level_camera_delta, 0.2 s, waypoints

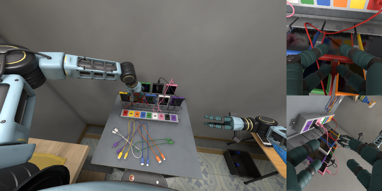R 351 472 239, -96 21 21, -29 -78 -55, 42, tips 19 -29 131, 19 29 132, -19 29 131, -19 -29 131. L -40 443 409, 12 94 31, -99 10 7, 14, tips 19 15 131, 19 -15 131, -19 -11 130, -19 11 130. Base. Camera 620, 0 74 67, 100 0 0

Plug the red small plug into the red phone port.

R500500501500500500499t500500500i500500500m500501500r500500500 L500502501500500500501t500500501m500502499r500498499
